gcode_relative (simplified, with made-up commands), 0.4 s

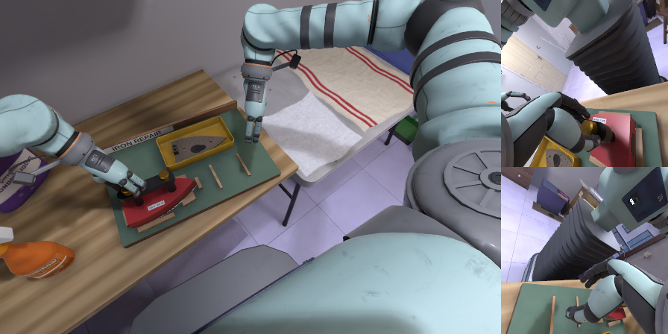R 396 -235 179, 0 0 -100, -78 63 0, 44, tips 12 11 105, 18 68 105, 4 68 105. L 410 78 136, 0 1 -100, 66 75 1, 30, tips 13 -18 105, 18 -61 105, 4 -60 105. Base. Camera 89 -35 620, 43 -27 -86, -49 -87 3

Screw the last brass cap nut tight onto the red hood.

T1 G91 G1 X0.0 Y0.0 Z0.0 A0.0 B0.0 C0.0 S44.6
T2 G91 G1 X0.7 Y-2.1 Z0.4 A-0.1 B0.1 C35.2 S30.6
